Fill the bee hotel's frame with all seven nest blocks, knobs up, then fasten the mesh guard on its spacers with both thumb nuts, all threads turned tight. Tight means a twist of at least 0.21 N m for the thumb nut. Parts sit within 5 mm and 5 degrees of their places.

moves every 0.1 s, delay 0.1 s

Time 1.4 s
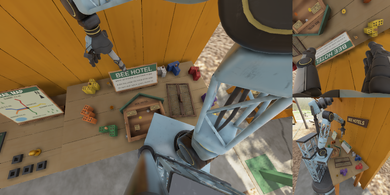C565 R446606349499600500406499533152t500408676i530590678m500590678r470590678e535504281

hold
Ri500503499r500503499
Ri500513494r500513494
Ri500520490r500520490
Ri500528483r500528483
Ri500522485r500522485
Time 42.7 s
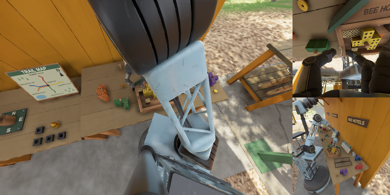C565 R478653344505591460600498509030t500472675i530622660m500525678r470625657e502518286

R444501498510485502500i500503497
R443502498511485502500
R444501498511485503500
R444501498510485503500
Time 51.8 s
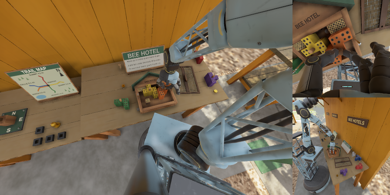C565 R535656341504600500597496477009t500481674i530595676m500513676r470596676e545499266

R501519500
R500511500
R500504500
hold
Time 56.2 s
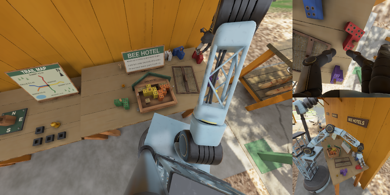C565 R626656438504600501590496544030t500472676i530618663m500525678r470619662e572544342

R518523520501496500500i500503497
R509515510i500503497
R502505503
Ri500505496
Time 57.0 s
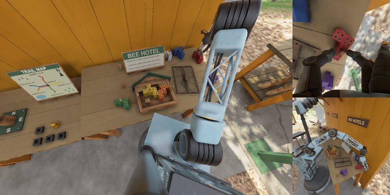C565 R631663443504600503588495547030t500472676i530618663m500525678r470619662e577551347

R502502500m500498500
R504504500t500507498i500501499m500490497r500503497
R503505500t500502500i500502498m500498500r500506495
R501503500t500501500
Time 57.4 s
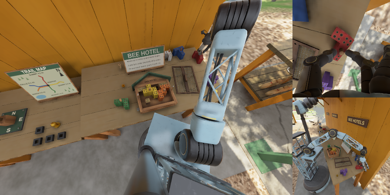C565 R632664443504600503588495547020t500476675i530623658m500520676r470618662e577552347

R500501500501500500500t500508498i500497502m500490497r500504497
Rt500500501i500501499m500501501r500503497
Rt500503501m500499502
Rt500499501m500502502
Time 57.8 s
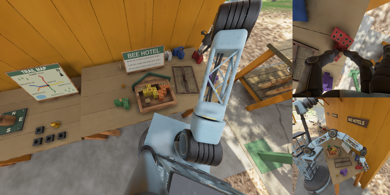C565 R632665444504600503588495547018t500478675i530623658m500519677r470623658e577552347

Rt500510496i500497503m500485494r500497502
Rt500521491i500495505m500469485r500493506
Rt500499501i500501500m500502501r500501499
Rt500507498i500499501m500490497r500501500
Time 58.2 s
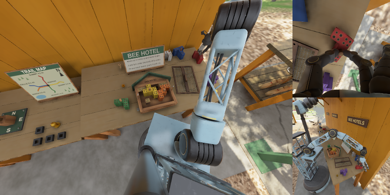C565 R632665443504600503588495547010t500481674i530622660m500514676r470620661e577552347

Rt500516493i500497502m500476488r500495504
R500499500t500524488i500493506m500465480
R500491500i500493506m500466481r500492506
R500481500t500524489i500494504m500466481r500492506e496494497
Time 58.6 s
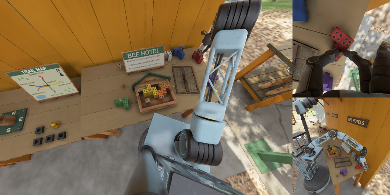C565 R632663443504600503588495547009t500482674i530614666m500514676r470616664e577551347

R500473499i500495503r500492505
R500472499i500495503r500492505
R500481500i500493504r500492505
R500493500t500523489i500492505m500465481r500492505
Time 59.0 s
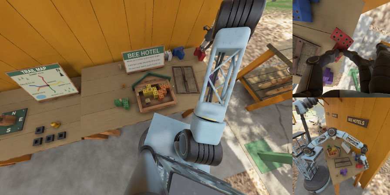C565 R632653443504600504588494547009t500482674i530607670m500514676r470606670e576548345

Ri500493504r500492505
hold
R498498498
R489495491500503500500i500497501r500499500
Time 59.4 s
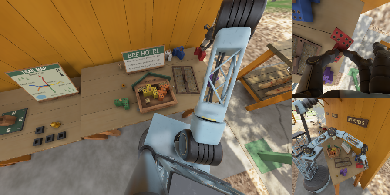C565 R632653443504600503588495547009t500482674i530601674m500514676r470599675e576548344

R479492483500506500500
R468489474500509500500i500497501
R462490468500511500500i500496501r500498501
R459490465500511500500
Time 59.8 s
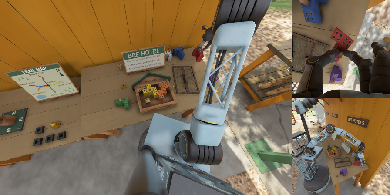C565 R622651435505600503592495538009t500482674i530597675m500514676r470598675e569540339

R458490465500511500500
R459490466499512500500
R458491466499512500500
R458491466499512500500
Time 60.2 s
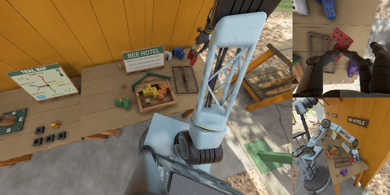C565 R602646418505600503598494519009t500482674i530594676m500514676r470596676e554524323

R459491465500512500500
R460491465500511500500e475480468
R460491464499511500500
R460491464499511500500
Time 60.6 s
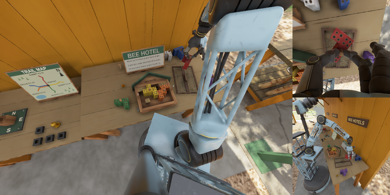C565 R587643405506600503600494504009t500482674i530594676m500514676r470596676e546517313

R461491463499511500500
R462491463499511500500
R462492463499510500500
R462492462499510500500
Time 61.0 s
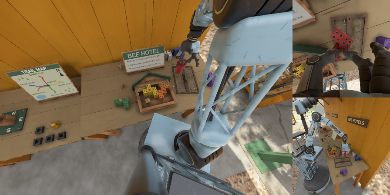C565 R568640387506600501599494486009t500482674i530594676m500514676r470596676e540507292

R463491462500510500500
R464491462500510499500
R464492461499510500500
R464493461499510500500
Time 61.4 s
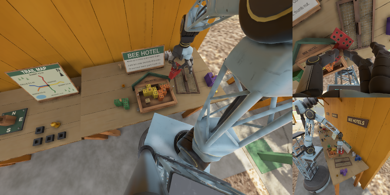C565 R554637373507600501596494473009t500482674i530594676m500514676r470596676e540503279

R464492461499510500500
R464492460499509500500
R465492459500509500500
R465493460500510500500
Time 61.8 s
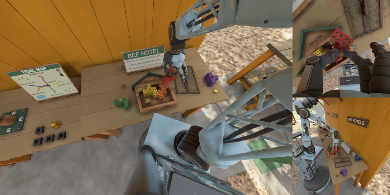C565 R539634355507600500591493459009t500482674i530594676m500514676r470596676e547498264

R465492460499510500500
R465493460499509500500
R465493459500509500500
R465495459500509501500
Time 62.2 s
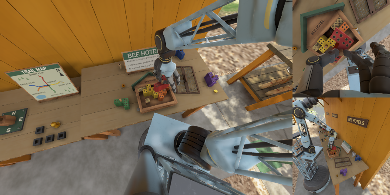C565 R524631338508600499584493447009t500482674i530594676m500514676r470596676e558497253

R467498463499509501500
R478501475499506500500
R489502488499503500500
R495502495
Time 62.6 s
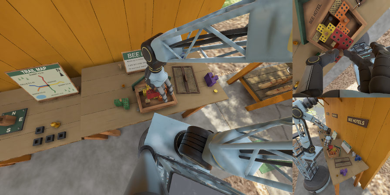C565 R513631324508600498578493438009t500482674i530594676m500514676r470596676e563496248

R496502496499501501500
R495502495
R496502495500501500500
R496502495500501500500
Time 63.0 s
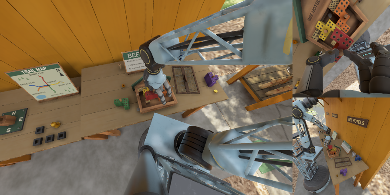C565 R511632322507600497577493437009t500482674i530594676m500514676r470596676e563496248

R496502495
R496502496500501500500
R496502496500502500500
R496502495
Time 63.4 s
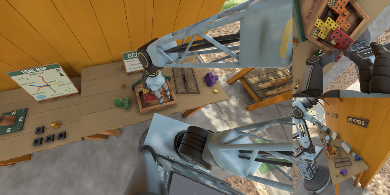C565 R510633320507600497576493435009t500482674i530594676m500514676r470596676e562496248

R496501495500501500500
R496501495
R496502495500501500500
R496503495e494500496
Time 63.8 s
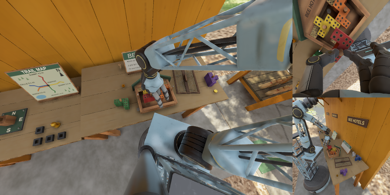C565 R508634318507600497575493434009t500482674i530594676m500514676r470596676e562496248

R497504496500501500500e491500496
R497506497e491500498
R498508497500501501500e492500501
R498508498e494500502
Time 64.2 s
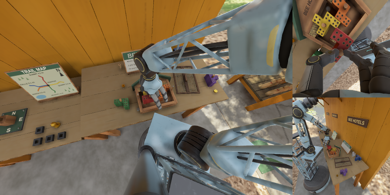C565 R506636317507600497574493433009t500482674i530594676m500514676r470596676e559496247

R499507498e494500503
R498507498e494500503
R498507498500501500500e494500502
R499507498e494501502
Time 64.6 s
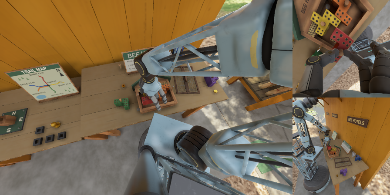C565 R506640316506600497574494433009t500482674i530594676m500514676r470596676e557496248

R500506498e495501502
hold
hold
hold
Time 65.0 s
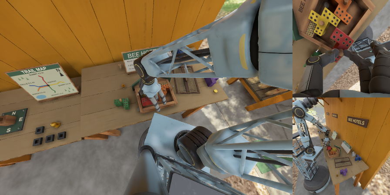C565 R505642315506600497573493432009t500482674i530594676m500514676r470596676e555496249

R499503498
R499506497
R499506498
hold
R500500500
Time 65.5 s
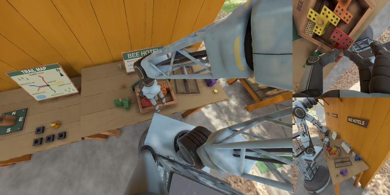C565 R505644314506600497573493432009t500482674i530594676m500514676r470596676e554497250

hold
hold
R500491500e499500488
R500482500e501500480
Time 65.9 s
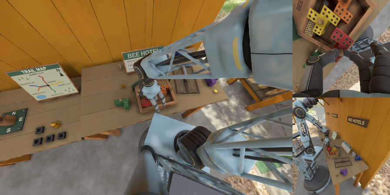C565 R505644314506600497573493432009t500482674i530594676m500514676r470596676e554496250

R501474500e503499475
R501470500
R500471499
R500476499
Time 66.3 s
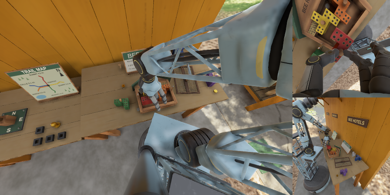C565 R505635315506600497573494432009t500482674i530594676m500514676r470596676e555496243

R500479500
R500479501
R500478501
R500480500
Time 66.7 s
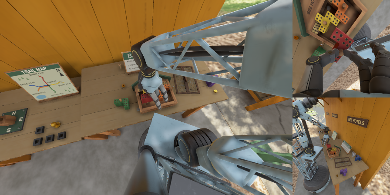C565 R505624314506600497573494432009t500482674i530594676m500514676r470596676e557497234

R500488500
R500496500
hold
hold
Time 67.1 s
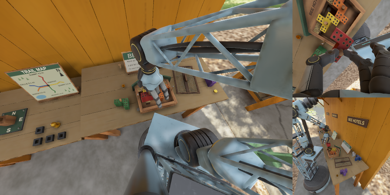C565 R505621314506600497573493432009t500482674i530594676m500514676r470596676e558497232

R501504500
R500508500
R500510500
R500509500
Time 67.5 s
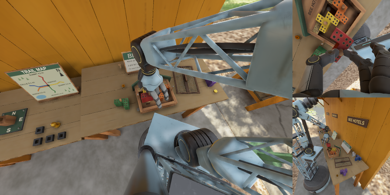C565 R505624314506600497573493432009t500482674i530594676m500514676r470596676e557497233

R500509500
R500510500
R500510500
R500510500
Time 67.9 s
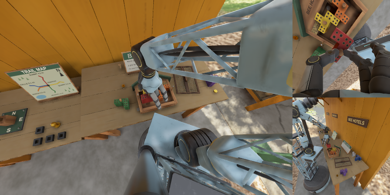C565 R505628314506600497573493432009t500482674i530594676m500514676r470596676e556497236

R501509499
R500509500
R500509500
R500510500
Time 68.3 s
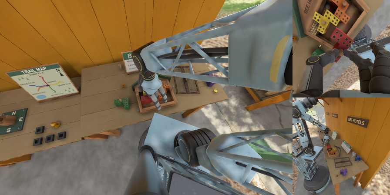C565 R505632314506600497573493432009t500482674i530594676m500514676r470596676e556496239

R500510500
R500510500
R500509500
R500509500
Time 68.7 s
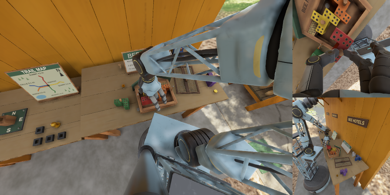C565 R505637314506600497573493432009t500482674i530594676m500514676r470596676e555496243

R500510499
R500510500
R501509500
R501509500
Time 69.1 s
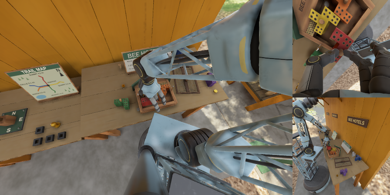C565 R505641314506600497573493432009t500482674i530594676m500514676r470596676e554496247

R500506500
R500502500
R500500500
hold
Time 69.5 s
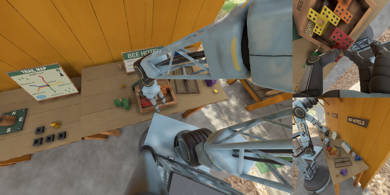C565 R505644314506600497573493432009t500482674i530594676m500514676r470596676e553497249

hold
hold
R500493500
R500487500
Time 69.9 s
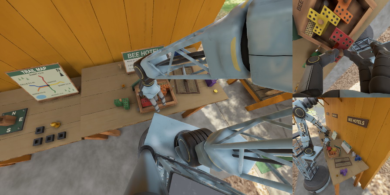C565 R505644314506600497573493432009t500482674i530594676m500514676r470596676e553496249

R500484499
R501485500
R501491500
R500496500
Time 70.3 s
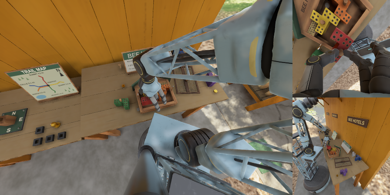C565 R505637315506600497573494432009t500482674i530594676m500514676r470596676e554496244

hold
hold
R500504500
R500508500
